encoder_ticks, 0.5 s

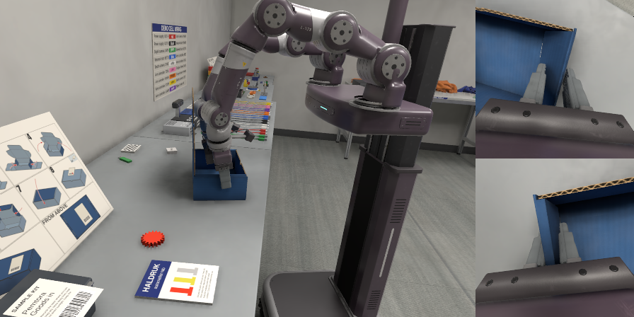R joints -13 77 0 78 -2 46 14, 432 -108 21, -35 -11 -93, -4 99 -10, 18. L joints -2 64 4 92 26 32 -19, 447 123 64, -18 -22 -96, -6 97 -22, 30. Torso joints 803. Base. Camera 546 1007 478, -14 -92 -36, -99 12 6
1898,2928,2053,2931,2023,2571,2202,18,2024,2779,2099,3092,2340,2413,1830,30,803,0,0,2048

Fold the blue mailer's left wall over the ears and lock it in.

1891,2973,2040,2881,2012,2635,2212,14,1959,2910,2052,2955,2107,2587,2099,30,802,0,0,2048
